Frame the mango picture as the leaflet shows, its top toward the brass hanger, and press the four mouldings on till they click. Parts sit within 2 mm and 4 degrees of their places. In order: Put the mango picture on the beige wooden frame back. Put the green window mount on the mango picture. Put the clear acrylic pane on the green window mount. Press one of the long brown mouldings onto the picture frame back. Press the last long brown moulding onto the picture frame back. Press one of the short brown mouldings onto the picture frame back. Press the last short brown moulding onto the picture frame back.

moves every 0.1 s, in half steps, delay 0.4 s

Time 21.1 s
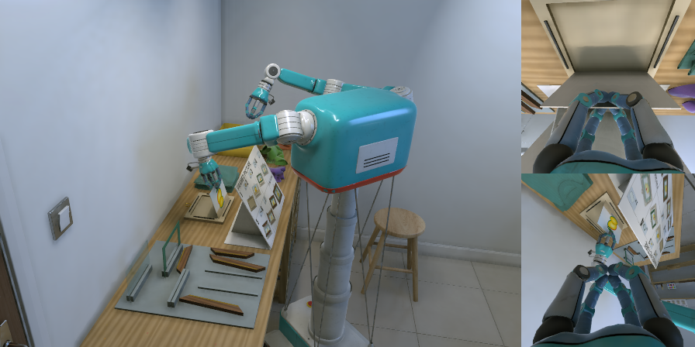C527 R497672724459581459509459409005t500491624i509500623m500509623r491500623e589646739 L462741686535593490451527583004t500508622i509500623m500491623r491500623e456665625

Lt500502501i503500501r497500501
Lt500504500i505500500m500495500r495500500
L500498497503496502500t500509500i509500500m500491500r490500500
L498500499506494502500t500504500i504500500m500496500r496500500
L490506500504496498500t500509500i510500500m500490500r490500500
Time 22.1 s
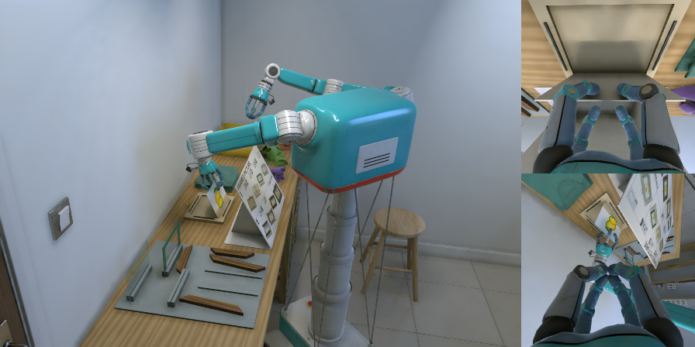C527 R497672724459581459509459409005t500491624i509500623m500509623r491500623e589646739 L460743687535593494448525582044t500529623i529500623m500471623r472500623e457666624

L478534503500500497500t500522500i522500500m500477500r477500500
L478536503m500482500r482500500
L482532501
L487528500
L492522501
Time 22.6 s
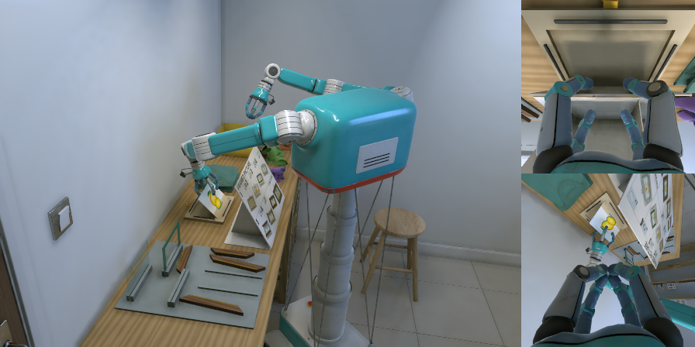C527 R497672724459581459509459409005t500491624i509500623m500509623r491500623e589646739 L454750688537593494448526581072t500543623i542500624m500458623r458500623e460671631

L494514501
L493506500
L490500500
L489498502501500506500
L489496502501500508500
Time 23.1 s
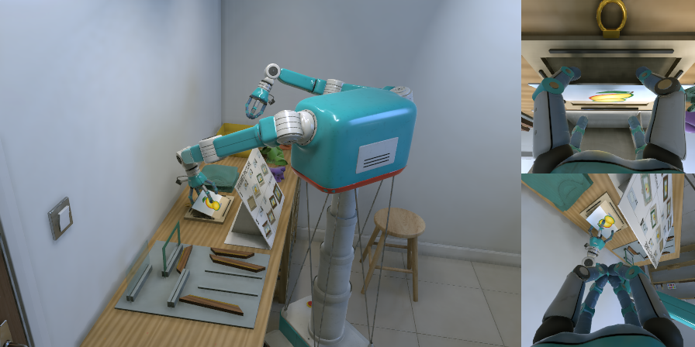C527 R497672724459581459509459409005t500491624i509500623m500509623r491500623e589646739 L450759689538592493449527581099t500557623i556500623m500444623r444500623e465676638

L491488498502500507500
L496480499501500506500
L498474499
L500470500
L501478498
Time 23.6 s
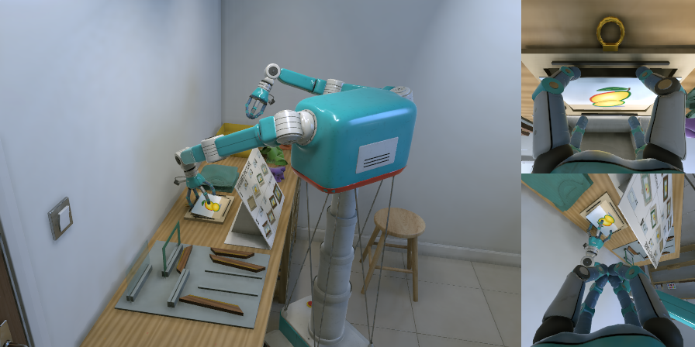C527 R497672724459581459509459409005t500491624i509500623m500509623r491500623e589646739 L447759689534594494448524582099t500557623i556500623m500444623r444500623e465675639

hold
L501496498
hold
L501494498t500499500r501500500
L500484490
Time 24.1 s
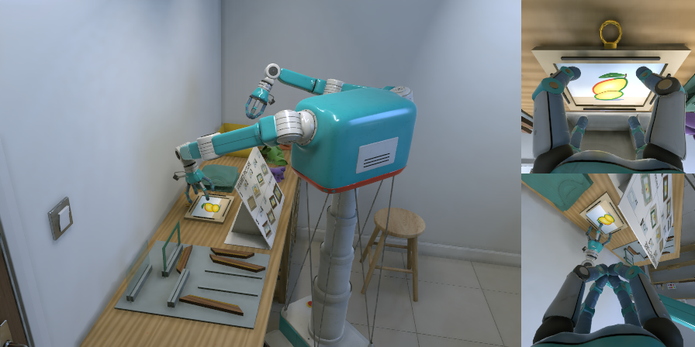C527 R497672724459581459509459409005t500491624i509500623m500509623r491500623e589646739 L446754689532594494447523582099t500557623i556500623m500444623r444500623e462672635

L497472478500500503500t500496500i497500500m500504500r504500500
L492470447501500506500t500493500i493500500m500507500r507500500
L488472416501500508500t500483499i478500499m500522499r521500499
L484472394503500510500t500498500i496500500m500505500r505500500
L483470382503500510500t500498500i496500500m500505500r505500500
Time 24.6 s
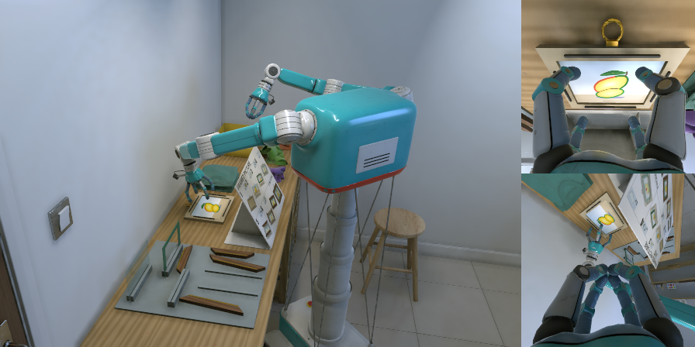C527 R497672724459581459509459409005t500491624i509500623m500509623r491500623e589646739 L446750686531595494447522582096t500554623i555500623m500445623r445500623e460670632

L482470380503498510500t500506500i495500499m500505499r505500499
L482470380502498511500t500492499i478500496m500521496r521500496
L482468380502500511500t500497500i495500500m500505500r505500500
L484468381502500511500t500489500i496500501m500504501r504500501
L482468380500500510500t500497500i498500501m500502501r502500501
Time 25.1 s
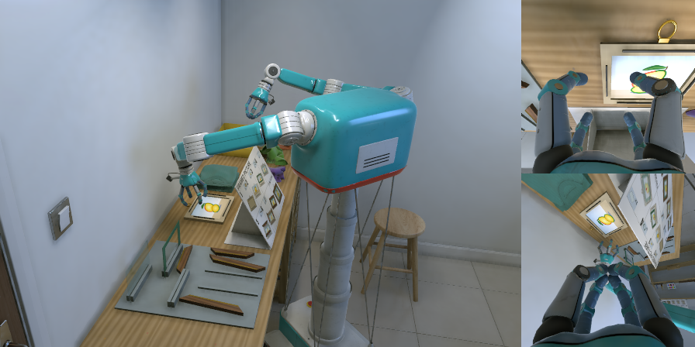C527 R497672724459581459509459409005t500491624i509500623m500509623r491500623e589646739 L441744656522598496444515582076t500548623i542500623m500459623r459500623e453658602

L481468381501500508500t500487498i481500495m500518495r518500495
L481470381503500510500t500495500i495500500m500504500r505500500
L483470382502500511500t500489501i497500501m500503501r503500501
L484470384502500511500t500490501i500500502m500500502r500500502
L485470389501498508500t500489500i497500501m500502501
